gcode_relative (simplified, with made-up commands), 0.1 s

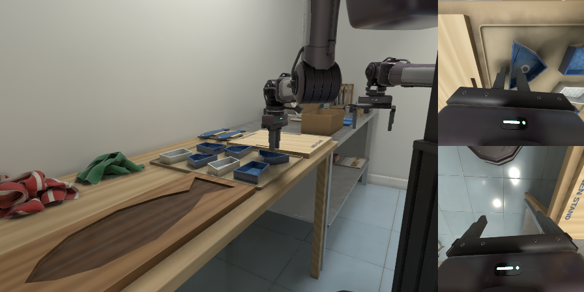R 392 -246 109, 0 0 -100, 68 73 0, 110. L 426 149 57, 0 0 -100, -56 83 0, 22. Base. Camera -477 589 314, 94 -24 -25, -25 -97 -3

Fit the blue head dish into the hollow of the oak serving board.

T2 G91 G1 X0.5 Y0.0 Z-8.2
